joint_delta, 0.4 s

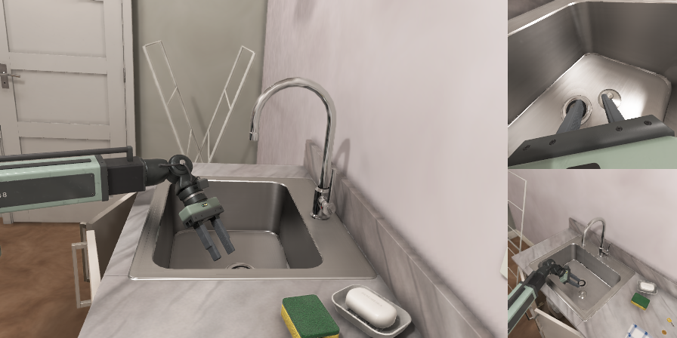R joints 70 73 -44 -75 72, 109 -677 819, -55 -46 -70, -67 74 4, 42. Torso joints 498. Camera -833 -579 1375, 93 -16 -32, -15 -99 7

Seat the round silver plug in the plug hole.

R583490640510404500 T502
